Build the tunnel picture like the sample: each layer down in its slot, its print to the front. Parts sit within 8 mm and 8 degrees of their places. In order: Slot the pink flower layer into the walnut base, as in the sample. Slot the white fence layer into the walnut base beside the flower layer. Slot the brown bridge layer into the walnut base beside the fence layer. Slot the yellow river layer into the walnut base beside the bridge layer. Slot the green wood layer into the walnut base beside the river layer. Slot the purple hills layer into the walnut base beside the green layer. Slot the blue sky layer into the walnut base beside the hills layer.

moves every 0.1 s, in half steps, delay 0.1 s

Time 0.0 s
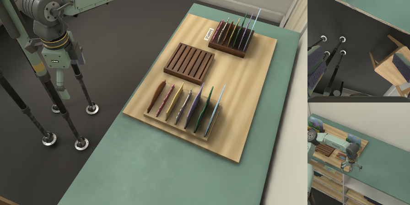C555 R439641368500600500494500400120e483603443

hold
B503498495
B512494481
B523489462
B532484447
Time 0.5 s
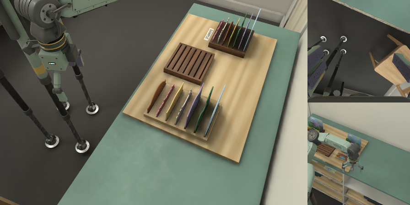C555 R437640361500600500489500401120e486603434

B536480438
B536480438
B532482445
B524487460
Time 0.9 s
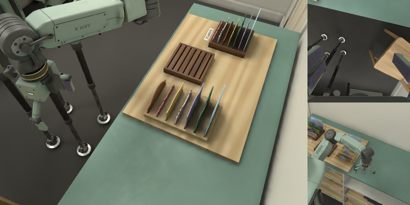C555 R430641338500600500472500404120e490603401

B513493478
hold
hold
hold
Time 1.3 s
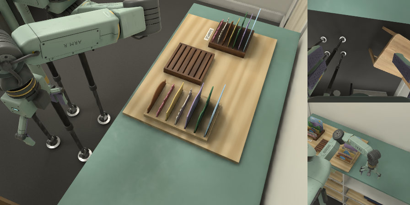C555 R428640333500600500468500405120e491603394

hold
hold
hold
R513498509500484500460
R532498516500468500460
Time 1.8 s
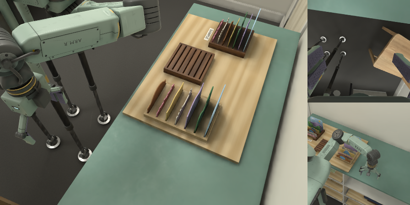C555 R428640333500600500468500405120e490603394

R556496530500460500460
R571496540500460500460
R588498550500460500460
R597498555500460500460
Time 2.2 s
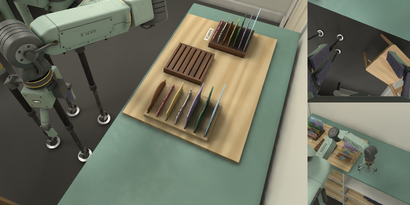C555 R438640339500600500493500400099e496602404

R603500556502460500460
R601502557502460500460
R603506556502460500460
R603508556500460500460
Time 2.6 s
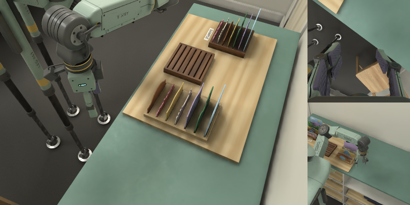C555 R462640352500600500526500403058e505605430

R601510555500462498461
R601516557502460498500
R599524557502460500500
R597532553500460500500
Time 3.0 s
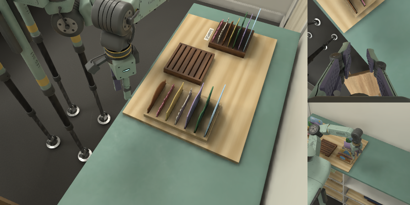C555 R482643364500600500552500414022e507609449

R590542548500460498500e487496578
R577550541502460498500e484488566
R560554533502460498500e488498552
R543554523500460500500
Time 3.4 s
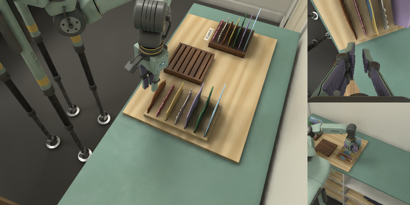C555 R498650372500600500572500430014e505609460

R526546513500460500500
R513534509500462500500
R504518504500476498500
hold
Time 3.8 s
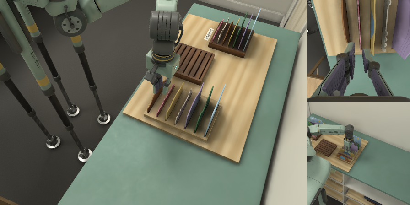C555 R505660376499600500588501453014e504611465

hold
hold
R502514504
R507532507
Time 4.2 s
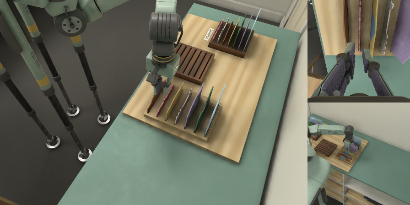C555 R505661376500600500590500457014e504611466

R509556507
R507570505
R504576504
R502568502
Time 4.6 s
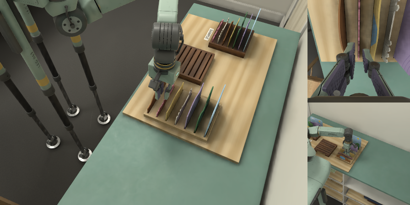C555 R506673378500600500590500457014e505618468

R500554500
R498536500
R500518500
hold
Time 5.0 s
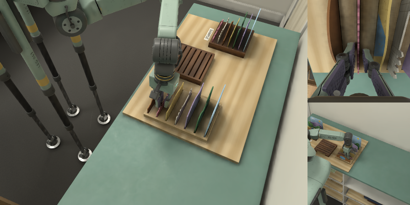C555 R507683378500600500590500457014e506621468

hold
hold
R500500500500500500486
hold
hold
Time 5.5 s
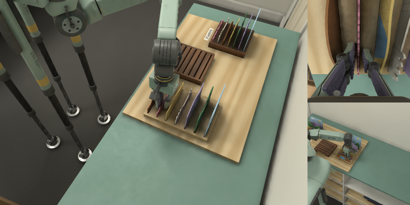C555 R507683378500600500590500457012e506621468

hold
hold
hold
hold
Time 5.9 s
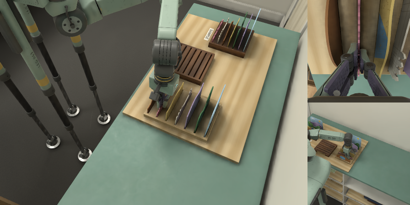C555 R507683378500600500590500457002e506622468

hold
R500490500
R500476500
R500456502
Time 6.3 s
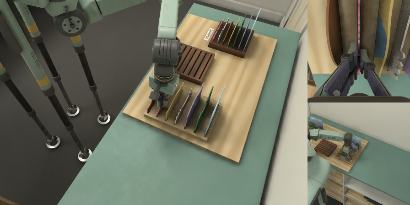C555 R507682378500600500590500456002e506621468

R503436506
R511426525
R523432556
R530446583
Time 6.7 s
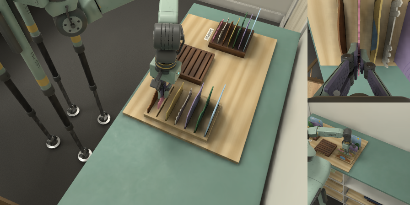C555 R509668383501600500590499457002e502615473

R528466599
R525484608
R521498610
R517506611
